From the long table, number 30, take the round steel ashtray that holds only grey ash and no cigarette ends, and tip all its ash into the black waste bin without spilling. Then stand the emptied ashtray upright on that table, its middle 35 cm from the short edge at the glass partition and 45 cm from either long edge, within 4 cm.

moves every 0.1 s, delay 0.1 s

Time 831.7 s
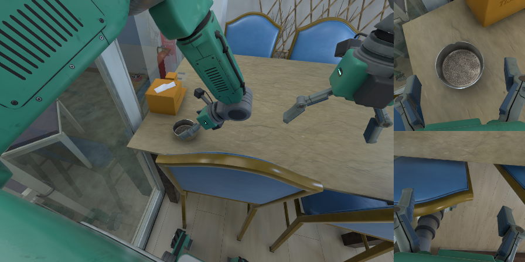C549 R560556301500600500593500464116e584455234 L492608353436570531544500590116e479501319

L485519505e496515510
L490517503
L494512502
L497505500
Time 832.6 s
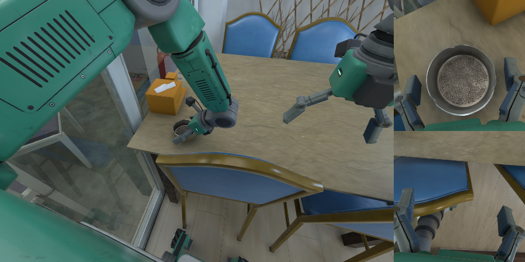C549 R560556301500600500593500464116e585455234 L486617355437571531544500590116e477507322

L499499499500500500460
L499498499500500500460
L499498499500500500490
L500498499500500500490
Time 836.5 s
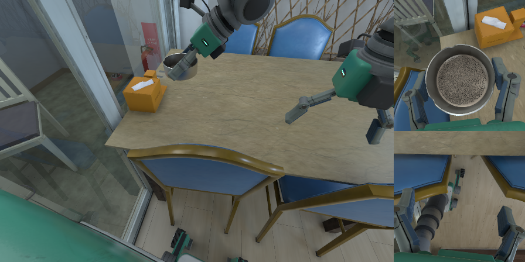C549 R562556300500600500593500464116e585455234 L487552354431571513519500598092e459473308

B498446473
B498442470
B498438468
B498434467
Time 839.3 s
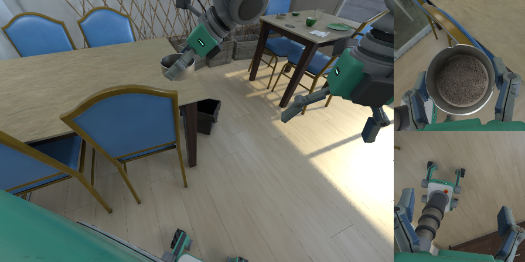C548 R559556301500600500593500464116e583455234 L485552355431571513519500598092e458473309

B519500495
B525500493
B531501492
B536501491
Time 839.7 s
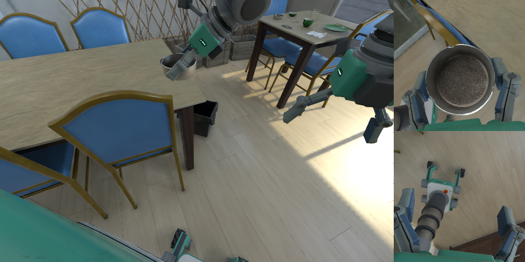C549 R560556301500600500593500464116e584455233 L486552355431571513519500598092e459473307

B541501490
B546501489
B550501487
B555501486
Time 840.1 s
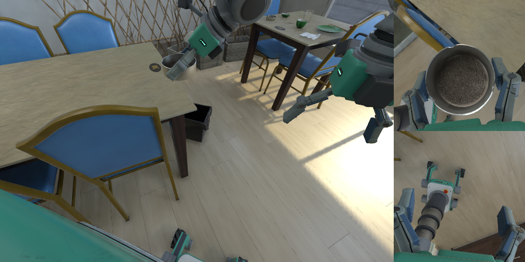C549 R560556301500600500593500464116e584455232 L486552355431571513519500598092e458473306

B559501485
B562501484
B565501483
B568501483
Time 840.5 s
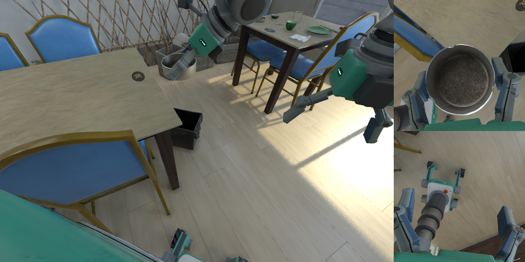C549 R560556301500600500593500464116e584455231 L486552355431571513519500598092e458473305

B571501482
B573501481
B573501481
B574501481
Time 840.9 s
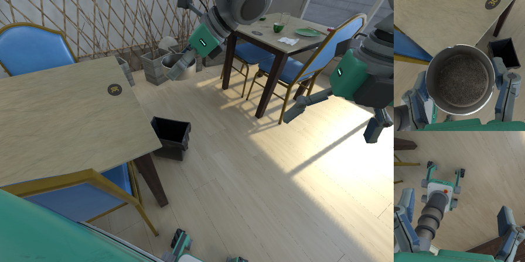C549 R560556301500600500593500464116e583455230 L486552355431571513519500598092e458473304

B575501481
B575501481
B574501481
B573501481
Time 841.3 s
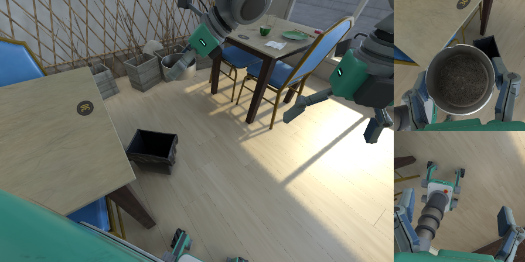C549 R560556300500600500593500464116e583455230 L486552355431571513519500598092e458472304

B572501482
B570501483
B566501483
B563501483
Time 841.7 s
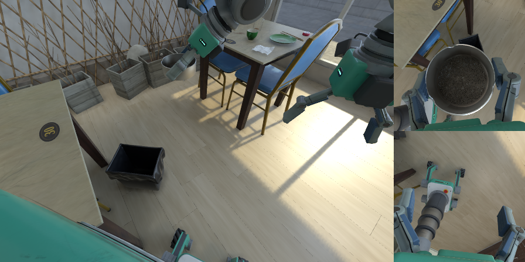C549 R560556300500600500593500464116e583455230 L486552355431571513519500598092e458472304

B561500484
B557500486
B553501487
B549501487
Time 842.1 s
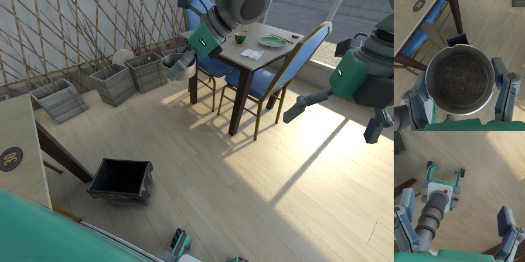C549 R560556300500600500593500464116e584455231 L486552354431571513519500598092e458472305

B544501489
B538501490
B533501491
B528501493
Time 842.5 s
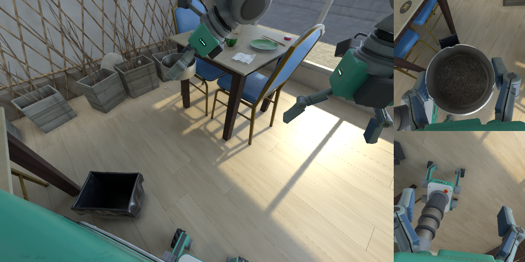C549 R560556300500600500593500464116e584455232 L486552354431571513519500598092e458472306

B522500495
B516500496
B510500497
hold
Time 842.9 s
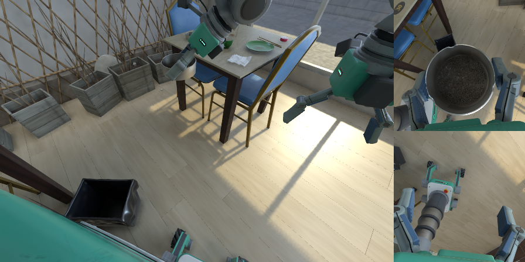C549 R560556300500600500593500464116e584455233 L486552354431571513519500598092e459472307

hold
hold
L492504499500498500500
L483512500500496500500
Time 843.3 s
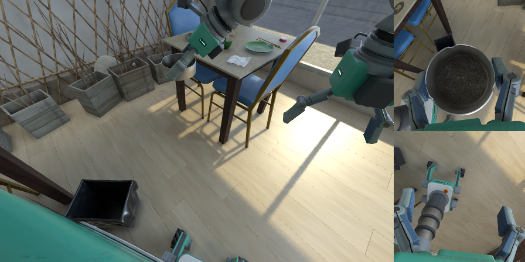C549 R560556300500600500593500464116e585455234 L486552355431571513519500598092e459472308

L472521500500494500500
L464527499501493500500
L457532498500491500500
L453535498500490500500e479512519
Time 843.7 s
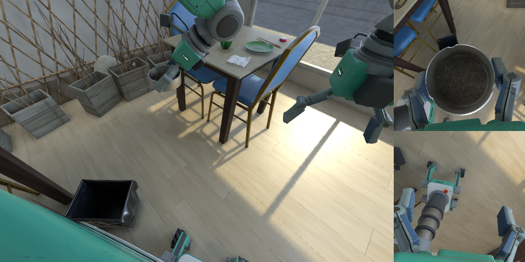C549 R560556301500600500593500464116e585455234 L473563355430571507509500600092e455474311

L451537498500489500500e477514520
L450537498500489500500e478515519
L450536498500490500500e478516518
L451536498501490500500e478518518
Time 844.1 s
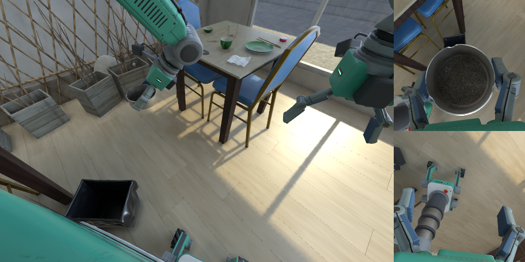C549 R560556301500600500593500464116e585455233 L452579354429571495493500600092e445478318

L451536497501490499500e477519517
L451536498502490499500e477520516
L451536497503489499500e476521515
L451535497504489499500e475521514
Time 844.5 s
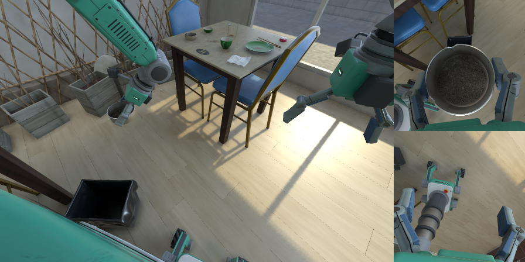C549 R560556301500600500593500464116e585455233 L431596353432572486478498597092e435486325

L451534497505490498500e474521512
L450533498505490498500e473521510
L450532498507489498500e473520508
L449532497508489499500e472522507
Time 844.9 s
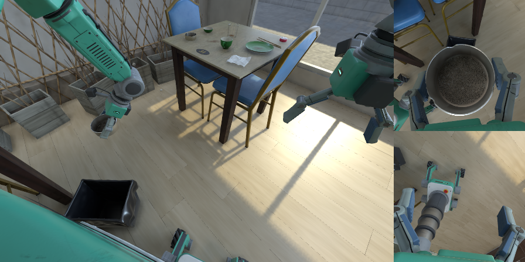C549 R560556301500600500593500464116e585455233 L409612353436574479462493592092e424494330

L450532497510489499500e473522506
L450532497511488499500e474523505
L450533497513487499500e476524504
L452534496515485500500e478526503
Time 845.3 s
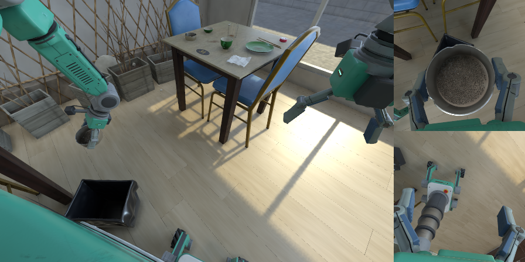C549 R561556300500600500593500464116e585455233 L387627352441578479446481582092e412504333

L454536495518484501500e483531505
L458539495519483503500e489533506
L464541493520482504500
L472541492520482505500
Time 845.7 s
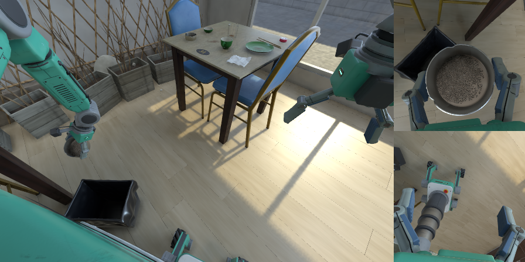C549 R561556300500600500593500464116e586455233 L367644350444581485429461559092e404516334

L479540489519484505500
L484538487518487506500e519547509
L487534485516490507500e518545505
L489531485515492507500
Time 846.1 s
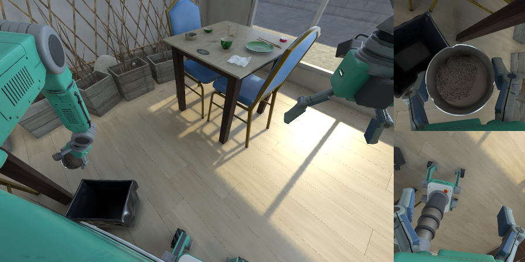C549 R561556300500600500593500464116e586455233 L358662345439579493423443529092e410535338

L491529485515494507500
L492528486516495508500
L494529487518496510500
L498530488521498512500
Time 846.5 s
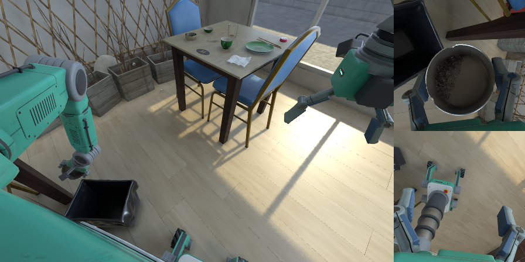C549 R561556300500600500593500464116e586455233 L353676339430571504429430508092e414553338

L502526490523500513500
L504521492523500513500
L505516492521500512500
L505513492520500512500
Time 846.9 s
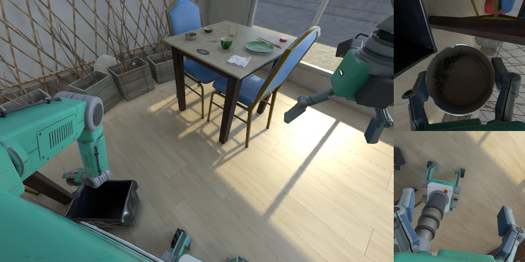C549 R561556300500600500593500464116e586455233 L354687335418552523443419483092e418574332

L506509492520500512500
L506507492519500511500
L505505492519501511500
L504503492519501511500
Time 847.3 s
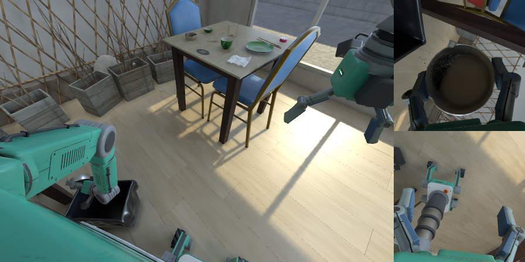C549 R561556301500600500593500464116e586455233 L356692332411529535457419459092e424592322

L505501492518500511500
L505500492518500511500
L504499493516500510500
L503499494512500508500
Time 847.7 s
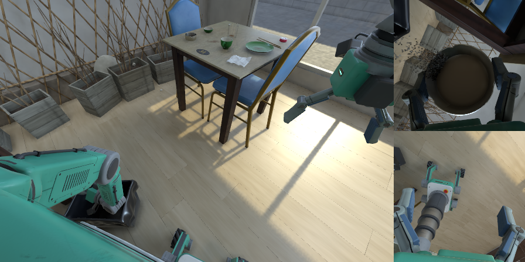C549 R561556301500600500593500464116e586455234 L357693329408504539470427438092e425606309

L503499496509500505500
L502499497506501503500
hold
L500497499
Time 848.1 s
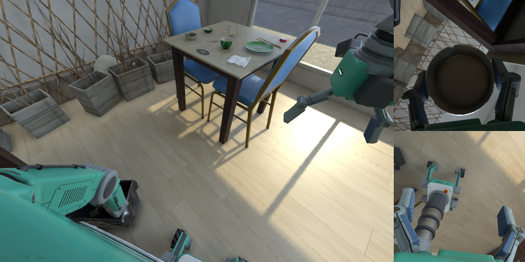C549 R561556301500600500593500464116e586455234 L358694328408493539475433430092e424614298

hold
hold
hold
hold
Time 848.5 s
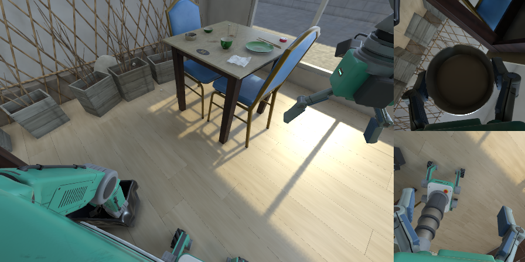C549 R561556301500600500593500464116e586455234 L358694328408493540475433430092e424614298

L501497500
hold
hold
hold
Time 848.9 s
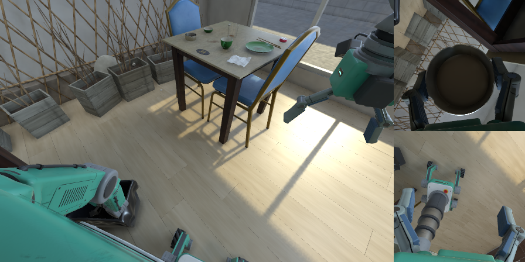C549 R561556301500600500593500464116e586455234 L358693328408493540475433430092e424614298

hold
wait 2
L500497500498500500500
L500497501496500499500
L499495503493500496500
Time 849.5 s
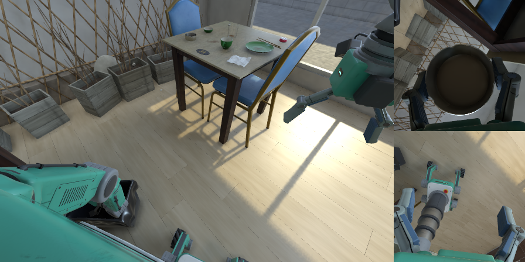C549 R561556301500600500593500464116e586455234 L358693328408494540474432432092e425614299

L498493504490499494500e501477531
L497489505487499492500e500469537
L497486505485499491500e500463539
L496480506483500490500
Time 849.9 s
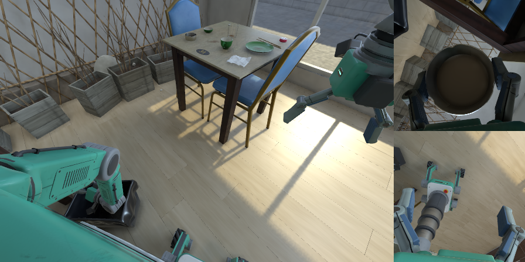C549 R561556301500600500593500464116e586455234 L357691330409510539467424444092e425605311

L496475507481500489500
L495467508480499488500
L495460508478499487500
L495454507477499487500e483423532
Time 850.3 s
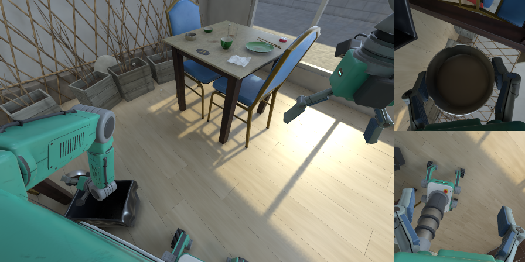C549 R561556301500600500593500464116e586455234 L356680334413537533453418467092e425583328

L496450507477499487500
L498447508478499487500
L503446511480499488500
L514451519482500490500
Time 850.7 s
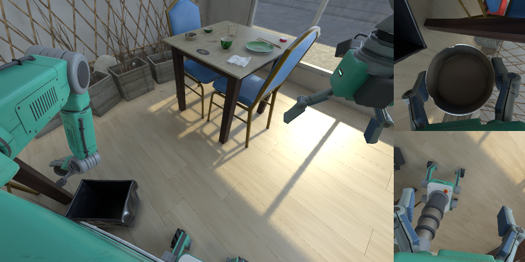C549 R561556301500600500593500464116e586455234 L355659337423562515437423494092e418548339

L524457526484502492500
L526462524486504493500
L523464517487506493500
L521465511487508494500
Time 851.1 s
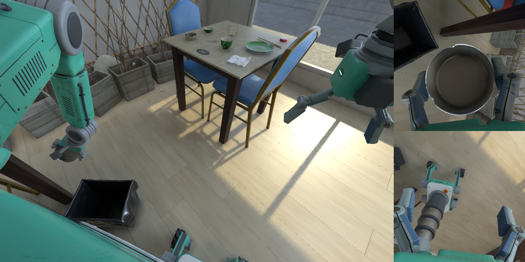C549 R561556300500600500593500464116e586455233 L364642346432573503427433513092e426523340

L523464508486511494500
L531463507484515494500
L538460508482518495500
L546459508481519496500e481457480
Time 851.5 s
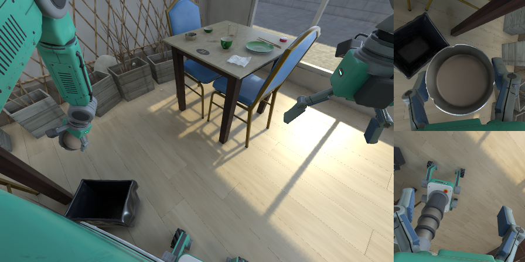C549 R561556300500600500593500464116e586455233 L375627350439580498427445541092e430505335

L553460508481520497500e485464481
L557462508482520498500e495473484
L558463507482519499500e504480488
L559464506483518501500e511486491
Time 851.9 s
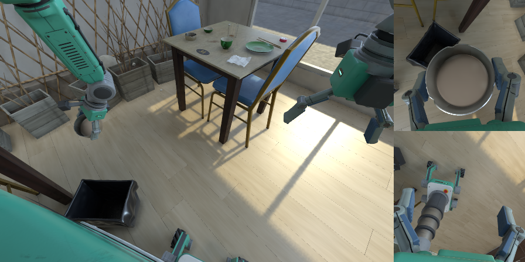C549 R561556300500600500593500464116e586455233 L398610354442581494442464573092e426488327

L559464506484518502500e517490493
L559463505485517503500e521492494
L558461504486517504500e523492493
L557460503488517504500e526492492
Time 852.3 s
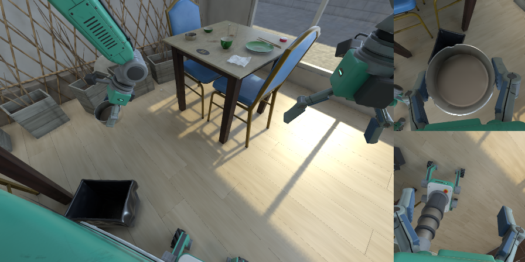C549 R561556300500600500593500464116e585455233 L423595357437577491464482592092e433482322

L555458502489517504500e526491490
L554456502491516504500e526490488
L553455502493516504500e525490486
L552454501495516504500e524490484
